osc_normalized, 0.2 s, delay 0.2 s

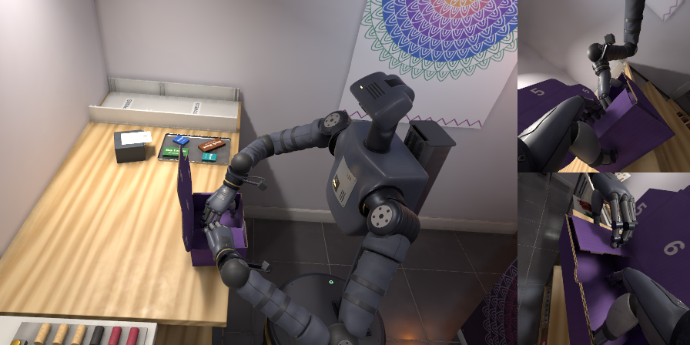R 485 -50 865, 3 2 -100, 71 71 3, 96, tips 15 -12 122, 22 106 124, 4 107 125, -13 107 122, -28 103 103. L 512 83 919, 26 -51 -82, 5 86 -51, 66, tips 14 -7 124, 21 -89 125, 4 -87 125, -12 -84 122, -28 -86 110. Base. Camera 587 858 1834, -18 -76 -62, -98 15 9

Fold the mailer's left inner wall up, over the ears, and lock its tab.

[0.000, 0.000, 0.000, 0.000, 0.000, 0.000, -0.85, 0.000, 0.000, 0.000, 0.000, 0.000, 0.000, 0.000, 0.000, 0.000, 0.000, 0.000, 0.000, 0.000, 0.000, 0.000, 0.000, 0.007, -0.033, 0.093, 0.016, -0.012, 0.13, 0.002, -0.009, -0.001, 0.000, 0.010, 0.000, 0.000, 0.007, 0.000, 0.000, 0.008, 0.000, 0.000, 0.014, 0.000, 0.000, 0.000, 0.000]
